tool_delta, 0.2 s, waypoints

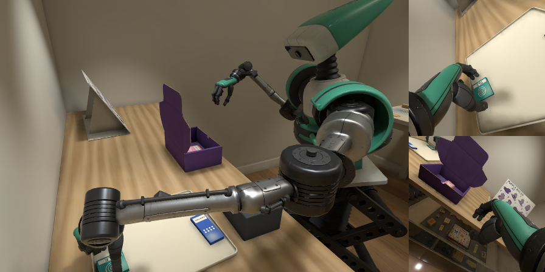R 85 330 1188, -23 96 -17, -82 -28 -49, 33, tips 15 23 124, 24 71 126, 6 71 125, -9 40 66, -22 39 60. L -191 440 376, -1 100 0, 54 0 -84, 71, tips 15 -4 124, 24 -89 125, 6 -90 125, -10 -40 66, -21 -39 60. Base. Camera 475, 0 39 92, 100 -1 0

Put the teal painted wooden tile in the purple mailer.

R500500500500500500499t500500500i500500500r500500500l500500500 L500500513501499500501t500500500i500500500m500500500r500500500l500500500 B500500500
